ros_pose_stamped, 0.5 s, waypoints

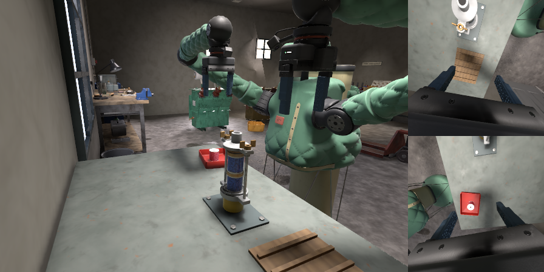R 618 80 323, 0 0 -100, 100 3 0, 90. L 648 470 322, 0 0 -100, -100 5 0, 90. Camera 1056 787 391, -46 -85 -27, -88 47 1
right_pose: {position: {x: 0.6181, y: 0.0802, z: 0.3226}, orientation: {x: 0.696, y: 0.718, z: -0.001, w: 0.000}}
right_gripper: {position: 0.0900}
left_pose: {position: {x: 0.6481, y: 0.4702, z: 0.3224}, orientation: {x: -0.690, y: 0.724, z: -0.001, w: 0.001}}
left_gripper: {position: 0.0900}

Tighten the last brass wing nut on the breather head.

finished: true
